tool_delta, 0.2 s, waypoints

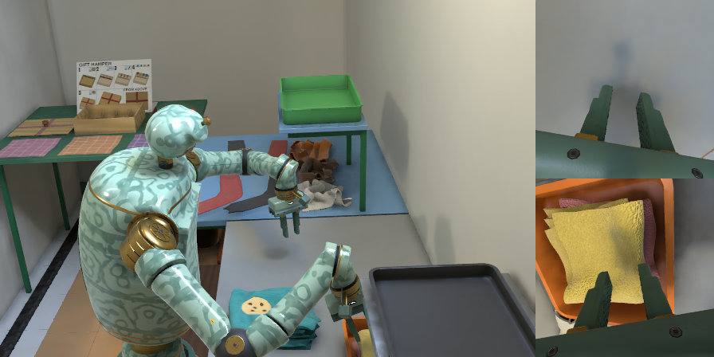R 183 931 1213, 33 95 0, -94 33 -7, 30. L 27 930 1723, 7 100 -1, -91 5 -41, 27. Base. Camera 1027, -2 40 92, 100 5 0

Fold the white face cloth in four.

R495494486499499486500 L531491502499500500500 B500500500
